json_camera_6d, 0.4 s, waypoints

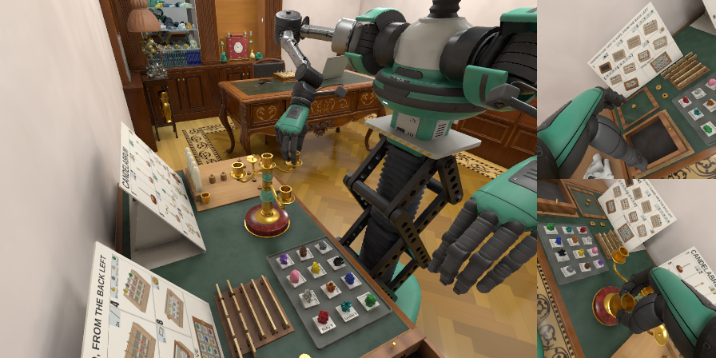R 75 -68 776, 2 84 54, -52 47 -72, 21, tips 14 30 124, 24 66 125, 5 66 125, -10 43 56, -22 42 51. L 262 95 347, 0 85 53, 91 -22 34, 96, tips 15 12 123, 21 -106 124, 4 -106 125, -13 -107 122, -28 -104 102. Base. Camera 579, 0 -85 -53
{"right": {"position": [0.075, -0.068, 0.776], "rotation": [0.856, 0.265, -0.443, -0.516, 0.466, -0.719], "gripper": 0.021, "thumb": [0.014, 0.030, 0.124], "index": [0.024, 0.066, 0.125], "middle": [0.005, 0.066, 0.125], "ring": [-0.010, 0.043, 0.056], "little": [-0.022, 0.042, 0.051]}, "left": {"position": [0.262, 0.095, 0.347], "rotation": [-0.405, -0.482, 0.777, 0.914, -0.217, 0.342], "gripper": 0.096, "thumb": [0.015, 0.012, 0.123], "index": [0.021, -0.106, 0.124], "middle": [0.004, -0.106, 0.125], "ring": [-0.013, -0.107, 0.122], "little": [-0.028, -0.104, 0.102]}, "base": [0.000, 0.000, 0.000]}

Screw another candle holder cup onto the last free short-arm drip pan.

{"right": {"position": [0.077, -0.067, 0.775], "rotation": [0.135, 0.527, -0.839, -0.991, 0.075, -0.112], "gripper": 0.006, "thumb": [0.017, 0.038, 0.122], "index": [0.023, 0.060, 0.123], "middle": [0.005, 0.058, 0.123], "ring": [-0.010, 0.043, 0.056], "little": [-0.022, 0.042, 0.051]}, "left": {"position": [0.262, 0.095, 0.346], "rotation": [-0.405, -0.482, 0.777, 0.914, -0.216, 0.343], "gripper": 0.096, "thumb": [0.015, 0.012, 0.123], "index": [0.021, -0.106, 0.124], "middle": [0.004, -0.106, 0.125], "ring": [-0.013, -0.107, 0.122], "little": [-0.028, -0.104, 0.102]}, "base": [0.000, 0.000, 0.000]}
